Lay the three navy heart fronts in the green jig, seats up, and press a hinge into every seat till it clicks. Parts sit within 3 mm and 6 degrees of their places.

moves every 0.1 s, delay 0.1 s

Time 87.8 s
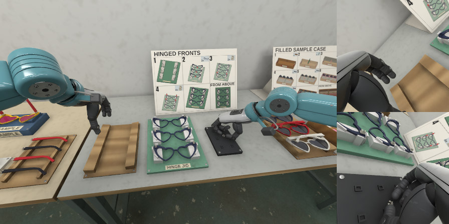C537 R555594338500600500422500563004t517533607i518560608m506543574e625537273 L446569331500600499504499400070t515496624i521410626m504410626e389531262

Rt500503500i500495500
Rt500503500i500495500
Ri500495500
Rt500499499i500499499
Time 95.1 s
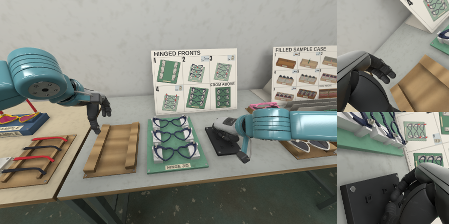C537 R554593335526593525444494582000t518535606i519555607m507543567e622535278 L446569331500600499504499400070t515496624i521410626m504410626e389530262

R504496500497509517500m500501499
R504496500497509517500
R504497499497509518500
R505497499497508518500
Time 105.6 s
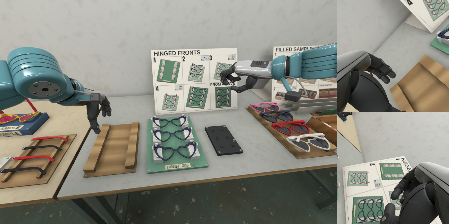C537 R555550358479584550423454545003t518534606i518560608m506544574e612495264 L446569330500600499504499400070t515496624i521410626m504410626e389530262

R518500514504512496500e501501500
R517504510501510495500e501501500
R514505506500508495500e501501500
R511504503499506496500e501503499
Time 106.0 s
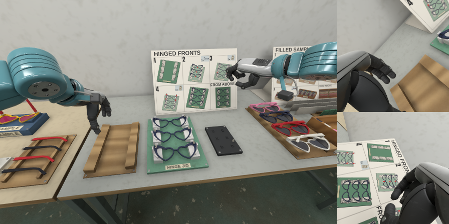C537 R563550364493582557429456555003t518534606i518560608m506544574e612495264 L446569331500600499504499400070t515496624i521410626m504410626e389530262

R507503501499504497500
R503500501
R501500500
hold
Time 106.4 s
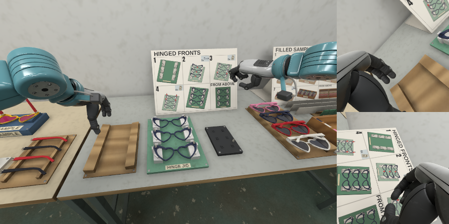C537 R567551365500583556431459560003t518534606i518560608m506544574e613495264 L446568330500600499504499400070t515496624i521410626m504410626e389530262

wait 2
R500500500
R501501501500501500500
R504502502499503499500
R507503502499504498500
R510505501498505497500e502502500
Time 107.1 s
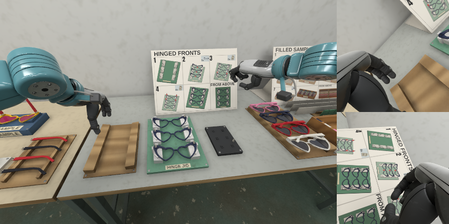C537 R568551366502583556432460562003t518534606i518560608m506544574e613495264 L446568330500600499504499400070t515496624i521410626m504410626e389530262

R512508499496506496500e504504500
R513512496493506495500e504505500
R512516492490505494500e504506500
R510519487487502494500e504505500
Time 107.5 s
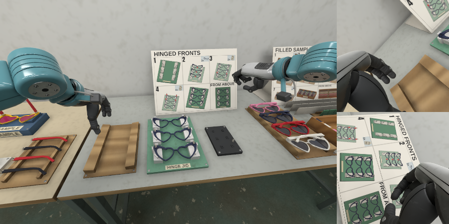C537 R573555365510586551435467569003t518534606i518560608m506544574e614497264 L446569331500600499504499400070t515496624i521410626m504410626e389531262

R506521481485499494500e504505500
R500521475483496495500e505506500
R494520471482492497500e505506500
R489516468482488500500e504506500
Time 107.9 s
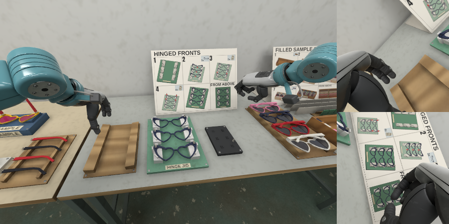C537 R576564357517593532433488573003t518534606i518560608m506544574e616499264 L446568330500600499504499400070t515496624i521410626m504410626e389530262

R485512467483485503500e504506500
R482507468485484505500e504506501
R481503471487484506500e504506501
R483500474490485507500e503505501
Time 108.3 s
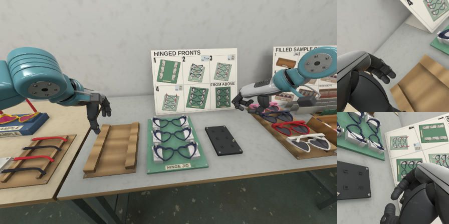C537 R569569341509599510418502557003t518534606i518560608m506544574e618502264 L446569331500600499504499400070t515496624i521410626m504410626e389530262

R486498480493488506500e502504500
R490497486495491505500e502503500
R494498492497495503500e501502501
Re500501501
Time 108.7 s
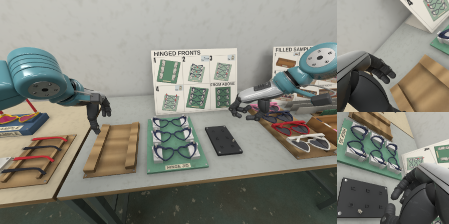C537 R563569333501600502410500544003t518534606i518560608m506544574e619503264 L446569330500600499504499400070t515496624i521410626m504410626e389530262

hold
R500500500
hold
hold
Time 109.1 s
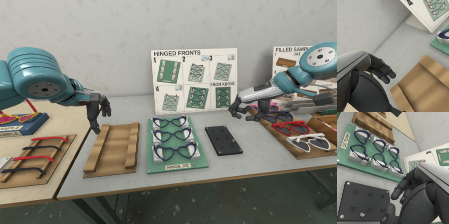C537 R563568332500600501409500542003t518534606i518560608m506544574e619503264 L446568330500600499504499400070t515496624i521410626m504410626e389530262

R501500500
R505499500500501501500
R510498499500502501500
R514498499500503500500
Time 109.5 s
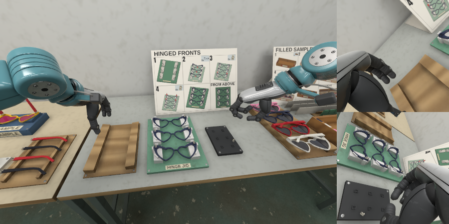C537 R564568332499600500410499543003t518534606i518560608m506544574e619504263 L446568330500600499504499400070t515496624i521410626m504410626e389530262

R517498498501504500500
R520498497501505501500
R523499495500506501500e514513483
R523501494500506502500e515518483
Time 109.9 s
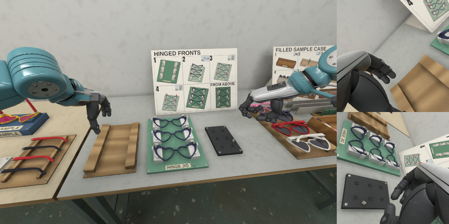C537 R572567331498600502413498549003t518534606i518560608m506544574e623506258 L446568330500600499504499400070t515496624i521410626m504410626e389530262

R521503494500506502500e514520484
R518505494499505502500e513523486
R515507494499504503500e512525489
R511510495498504503500e511528492
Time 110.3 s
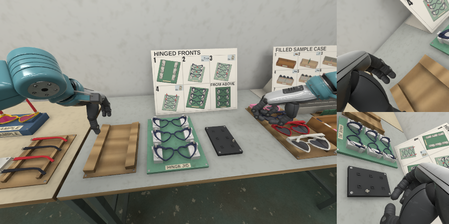C537 R580569328495600501417495556003t518534606i518560608m506544574e629515251 L446568330500600499504499400070t515496624i521410626m504410626e389530262

R505511495498503503500e509530496
R499512497498501502500e507531500
R494512499498499502500e504531506
R489511501498498501500e502528509
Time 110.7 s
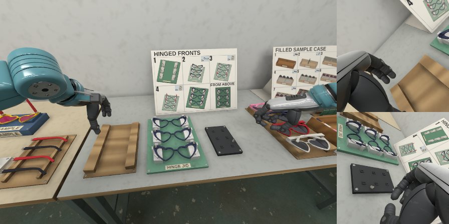C537 R581574327490600499419493558003t518534606i518560608m506544574e633528249 L446569331500600499504499400070t515496624i521410626m504410626e389531262

R485510503499497500500e500525514
R483507504500496499500e497521516
R481505505500495499500e496520518
R480503505500495498500e494516520
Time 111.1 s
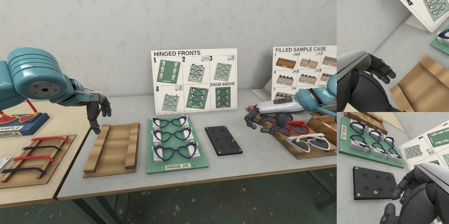C537 R575577328490599497416493554003t518534606i518560608m506544574e633538254 L446569331500600499504499400070t515496624i521410626m504410626e389530262

R481501506501496497500e494510519
R482499505502496496500e493506518
R484499505502496496500e493504517
R486498504501497496500e494502514
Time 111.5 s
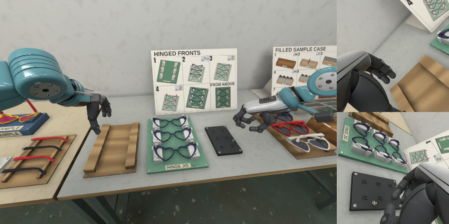C537 R567578330495600498413497549003t518534606i518560608m506544574e631544262 L446569331500600499504499400070t515496624i521410626m504410626e389531262

R489497504501498497500e494500513
R492497503501498498500e495499510
R495498502501498498500
hold
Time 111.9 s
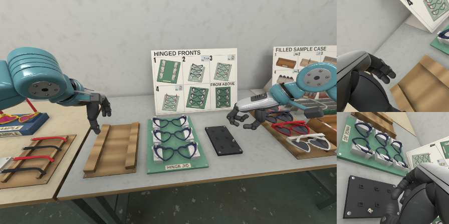C537 R563577332500600499411500546003t518534606i518560608m506544574e628544268 L446568330500600499504499400070t515496624i521410626m504410626e389530262

hold
hold
R500507500
R500514500
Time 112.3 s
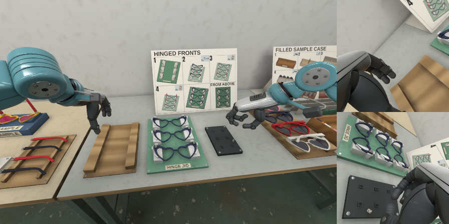C537 R563577332500600500411500545003t518534606i518560608m506544574e628544268 L446568330500600499504499400070t515496624i521410626m504410626e389530262

R500522500500501501500
R500526500
R501523500
R501517500
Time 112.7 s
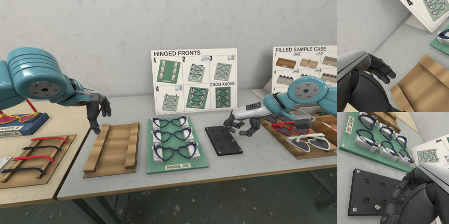C537 R563587332499600500411500546003t518534606i518560608m506544574e628546267 L446568330500600499504499400070t515496624i521410626m504410626e389530262

R500510499
hold
hold
hold
R497502500
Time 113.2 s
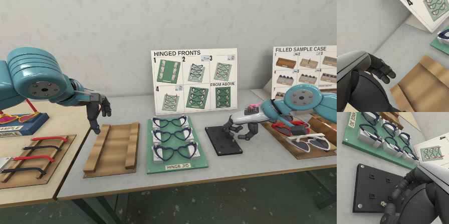C537 R563590332499600500411500546003t518534606i518560608m506544574e629546266 L446568330500600499504499400070t515496624i521410626m504410626e389530262

R495505499500499500500
R496507499
R499507500
R500506500
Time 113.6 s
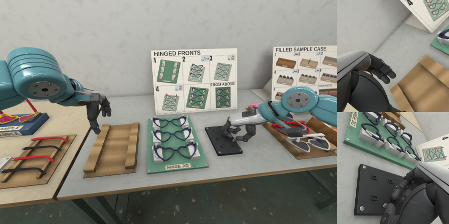C537 R561592331499600500411500545003t518534606i518560608m506544574e628547267 L446568330500600499504499400070t515496624i521410626m504410626e389530262

R500504500t500502500i500497500
R500502500t500505500i501495500
hold
R500501500i501495500
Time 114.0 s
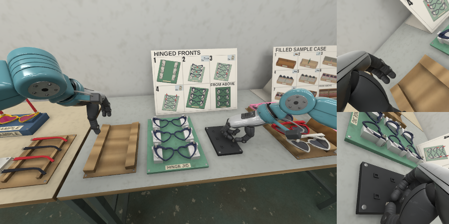C537 R561593331499600500411500545000t518538606i519556608m506544574e628547267 L446568330500600499504499400070t515496624i521410626m504410626e389530262

Ri500495500
Rt500501500
Rt500499499i500499499
Rt500502497i500498497m500500497
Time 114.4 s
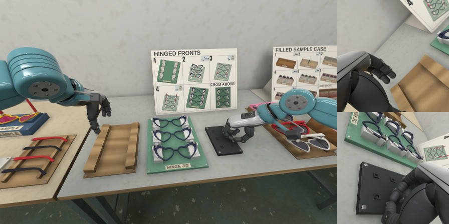C537 R561593331499600500411500545000t518538607i519553608m506544574e628547267 L446568331500600499504499400070t515496624i521410626m504410626e389530262

Rt501504497i501496497
Rm500500497
R500498500t501505498i501495498m500500497
R499491501500499500500m500500497
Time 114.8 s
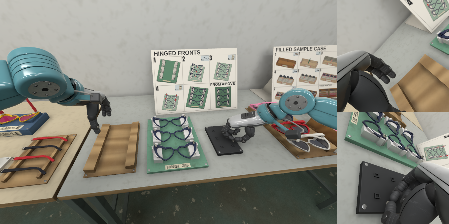C537 R561593331500600500411500545000t518537606i519553607m506544571e628547267 L446568330500600499504499400070t515496624i521410626m504410626e389530262

R495482502501497500500m500500497
R482476506501495500500t500506497m500500497
R468476511500493500500
R458484516499492500500i501495497m500500497e473506540
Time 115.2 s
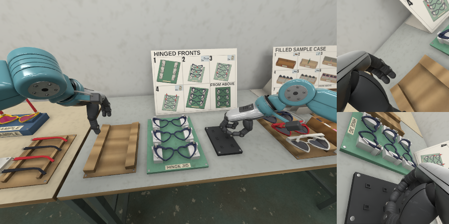C537 R556586333499600501408499540000t518537606i519553608m507544567e627547270 L446568331500600499504499400070t515496624i521410626m504410626e389530262

R453494517500492500500
R450499517500492500500m500500497
R450500517500492500500
R450500518501492500500
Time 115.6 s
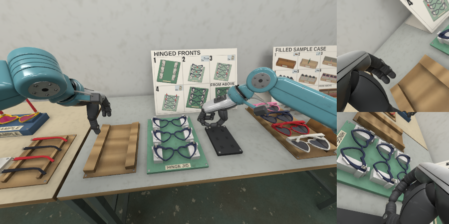C537 R536583340499600499404500529000t518537606i520553608m507544564e613550287 L446568331500600499504499400070t515496624i521410626m504410626e389530262

R451500517501492500500m500501499
R451500517501492500500
R451500517501492500500e453496524
R450500517501492500500e451494521
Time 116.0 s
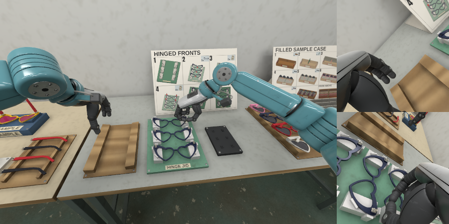C537 R515583348500600500401500517000t518537606i520553608m507545563e595552300 L446568330500600499504499400070t515496624i521410626m504410626e389530262

R451500517500492501500e447494518
R452502517500492501500
R454503516501492500500
R465507512501492500500
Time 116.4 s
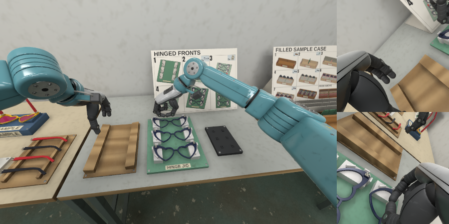C537 R492584355500600499400500503000t518537606i520553608m507545563e566549309 L446568331500600499504499400070t515496624i521410626m504410626e389530262

R477509509501493500500
R490507505501496501500
hold
R500501501501500500500
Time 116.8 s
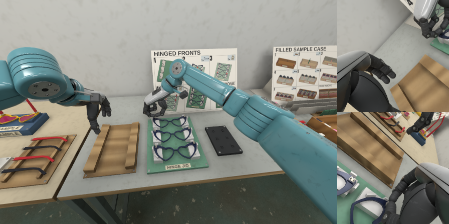C537 R486586358499600499400499497000t518537606i520553608m507545563e556548309 L446569331500600499504499400070t515496624i521410626m504410626e389530262

hold
R500500500
R500500500
R498501502499500502500
